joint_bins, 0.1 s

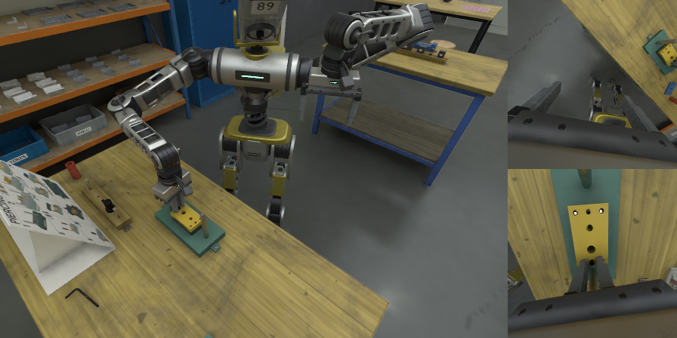R joints 69 39 -78 94 -106 89 165, 465 -172 74, 0 0 -100, 93 -36 0, 17. L joints -22 133 49 107 133 -94 45, 354 237 390, 0 0 -100, 0 -100 0, 110. Torso joints 479. Base. Camera 1007 169 776, -73 -13 -67, -19 98 1

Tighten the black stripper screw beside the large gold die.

129 128 126 128 129 127 99 40 128 128 128 128 128 128 128 255 128 128 128 128
